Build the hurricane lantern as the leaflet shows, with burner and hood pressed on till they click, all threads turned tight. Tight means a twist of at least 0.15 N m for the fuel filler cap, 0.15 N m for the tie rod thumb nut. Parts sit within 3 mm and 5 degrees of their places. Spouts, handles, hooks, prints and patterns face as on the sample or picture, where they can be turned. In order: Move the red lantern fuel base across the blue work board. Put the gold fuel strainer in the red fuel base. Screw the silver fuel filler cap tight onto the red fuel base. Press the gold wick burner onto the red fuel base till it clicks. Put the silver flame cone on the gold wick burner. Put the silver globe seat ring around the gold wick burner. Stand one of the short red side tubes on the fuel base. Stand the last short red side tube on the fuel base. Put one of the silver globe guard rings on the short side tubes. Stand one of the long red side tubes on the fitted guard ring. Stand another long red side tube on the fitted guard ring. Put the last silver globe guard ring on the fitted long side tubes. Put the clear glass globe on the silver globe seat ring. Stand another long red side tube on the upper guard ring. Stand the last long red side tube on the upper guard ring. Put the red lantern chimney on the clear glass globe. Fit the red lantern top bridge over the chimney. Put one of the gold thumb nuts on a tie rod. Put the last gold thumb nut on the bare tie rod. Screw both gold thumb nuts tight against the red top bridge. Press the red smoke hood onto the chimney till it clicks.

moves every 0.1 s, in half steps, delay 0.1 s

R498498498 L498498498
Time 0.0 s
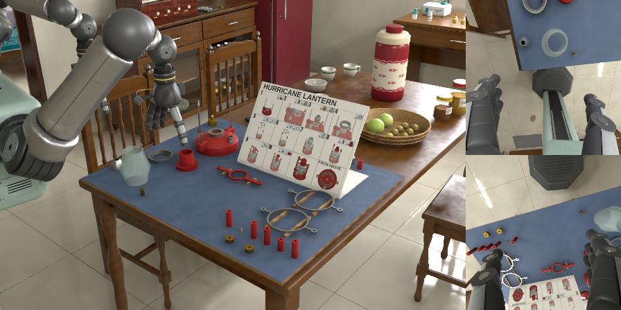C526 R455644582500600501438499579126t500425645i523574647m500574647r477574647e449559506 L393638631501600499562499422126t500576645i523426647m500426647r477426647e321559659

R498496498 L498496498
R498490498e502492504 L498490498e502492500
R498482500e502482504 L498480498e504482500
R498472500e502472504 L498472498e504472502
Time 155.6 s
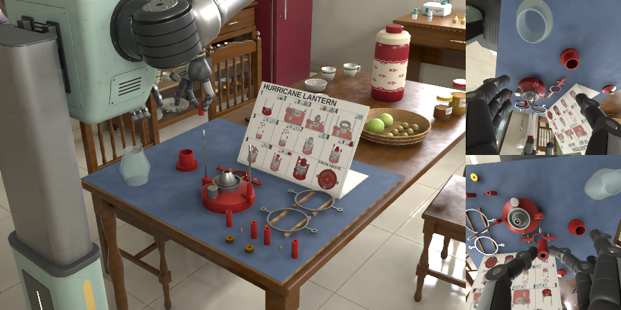C526 R475638619503600507425498566013t500483645i523578645m500514646r477578645e518539562 L434648641536592488534499594104t500562645i523440646m500440646r477440646e340553643

R502502496
R502516492
R504530488502502500500
R504534490
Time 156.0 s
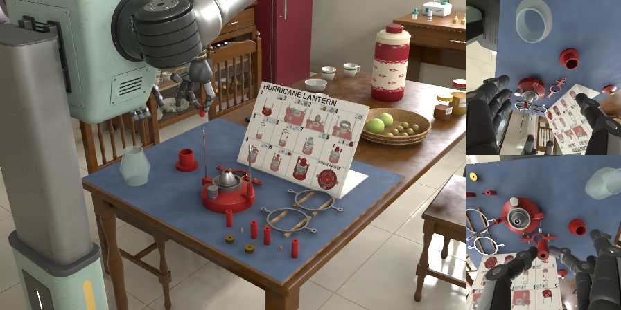C526 R476641618503600507425498566013t500483645i523578645m500514646r477578645e519541562 L435649642536592488534499594104t500562645i523440646m500440646r477440646e340553643

R502530494
R500516496
hold
hold
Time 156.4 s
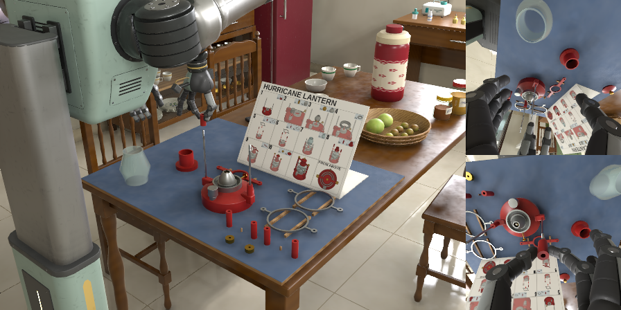C526 R476647618503600507425497567013t500483645i523578645m500514646r477578645e519544563 L435649642536592488534499594104t500562645i523440646m500440646r477440646e340553643

R500498496
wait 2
R502500496
R504500496
hold
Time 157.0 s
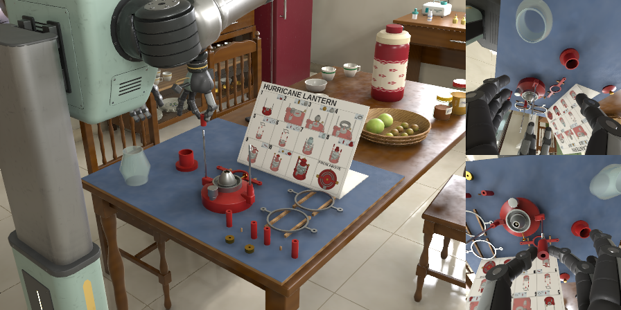C526 R477647618503600508426497567013t500483645i523578645m500514646r477578645e519544563 L435649642536592488534499594104t500562645i523440646m500440646r477440646e340553643

hold
hold
R496502496t500506498m500492498
R494508496502498498500
R496510496
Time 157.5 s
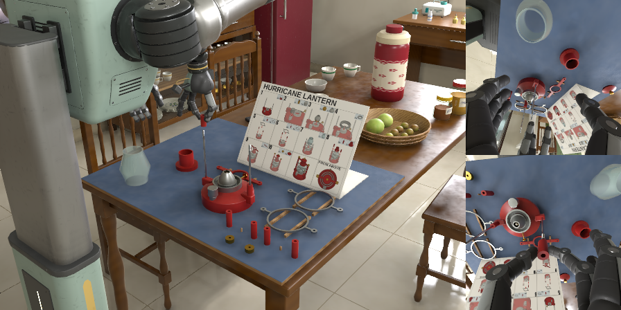C526 R476647618503600508425497567013t500483645i523578645m500514646r477578645e519544563 L435649642536592488534499594104t500562645i523440646m500440646r477440646e340553643

R498510496
R500508496
R502508496
R502508498
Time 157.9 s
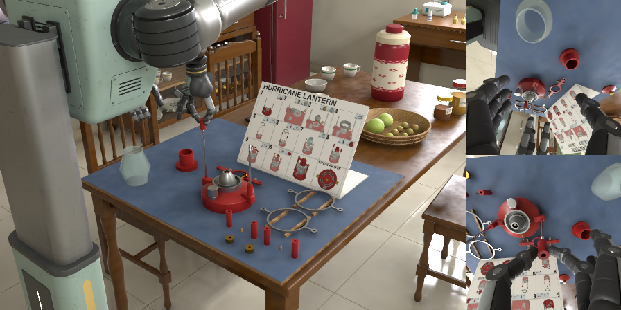C526 R476650617504600508425497566013t500483645i523578645m500514647r477578645e519546563 L435649642536592488534499594104t500562645i523440646m500440646r477440646e340553643

R500508498
R498506496
R500504496
R500502496
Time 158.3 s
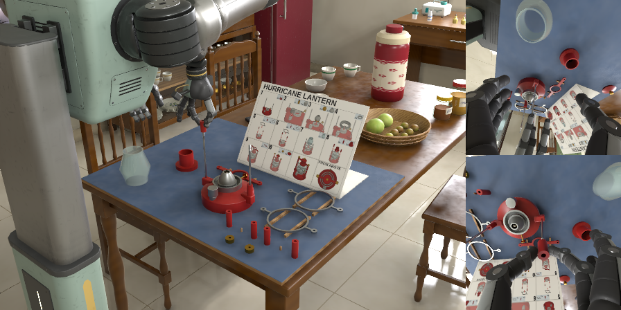C526 R476652618504600508425497566013t500483645i523578645m500514647r477578645e518547563 L435649642536592488534499594104t500562645i523440646m500440646r477440646e340553643

hold
hold
hold
R500524496504500504500
R502546496508500506500
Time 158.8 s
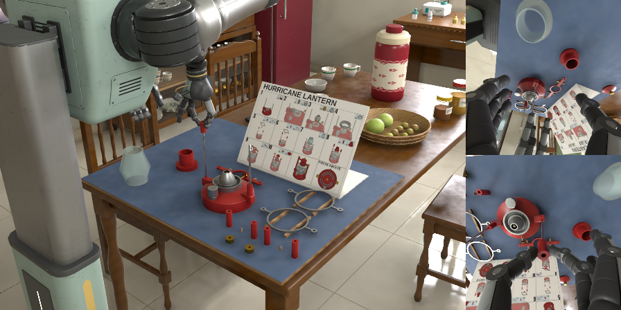C526 R476653618503600509425497566013t500483645i523578645m500514647r477578645e518547564 L435649642536592488534499594104t500562645i523440646m500440646r477440646e340553643

R502538496512500498500e508522496
R500520494516500490500e492506506
R496510494518500486500
R496512494518500484500
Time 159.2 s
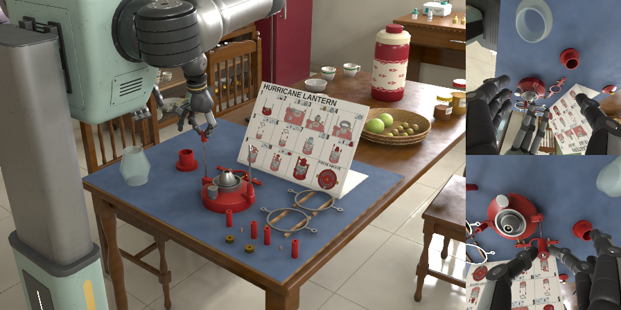C526 R476660617507598518425493566013t500483645i523578645m500514647r477578645e520552563 L435648642536592488534499594104t500562645i523440646m500440646r477440646e340553643

R496514494518500484500
R498512496518500484500
R498514496518500486500
R500514494516500486500
